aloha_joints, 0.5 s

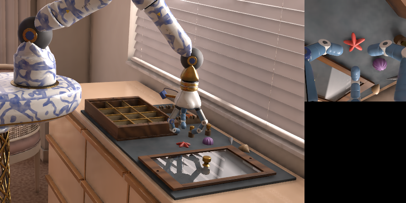R joints 33 51 2 89 -3 40 -38, 502 -271 59, -1 0 -100, 99 15 -1, 46, tips 0 -31 132, 27 16 132, -27 16 133. Torso joints 539. Base. Camera -344 -1636 614, 45 85 -27, 89 -44 7
[0.571, 0.890, 0.035, 1.556, -0.051, 0.701, -0.658, 0.33, 0.000, -0.031, 0.132, 0.027, 0.016, 0.132, -0.027, 0.016, 0.133, 0.539, 0.000, 0.000, 0.000]

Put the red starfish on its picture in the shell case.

[0.571, 0.992, 0.033, 1.538, -0.051, 0.611, -0.653, 0.33, 0.000, -0.031, 0.132, 0.027, 0.016, 0.132, -0.027, 0.016, 0.133, 0.539, 0.000, 0.000, 0.000]
